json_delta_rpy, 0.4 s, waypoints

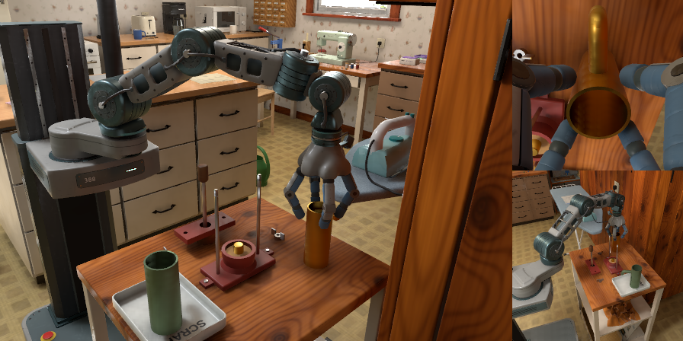R 661 319 130, 0 0 -100, 83 -55 0, 63, tips 0 -40 157, 41 0 157, 0 42 157, -42 0 157. Camera 1190 -279 564, -72 57 -40, 62 79 2

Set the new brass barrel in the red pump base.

{"arm": {"position": {"x": -0.1, "y": 0.2, "z": -0.7}, "grip": 0.33, "thumb": {"thumb_x": 0.0, "thumb_y": 5.7, "thumb_z": 0.0}, "index": {"index_x": -3.0, "index_y": 0.0, "index_z": 0.2}, "middle": {"middle_x": 0.0, "middle_y": -3.4, "middle_z": 0.1}, "ring": {"ring_x": 7.9, "ring_y": 0.0, "ring_z": 0.0}}}
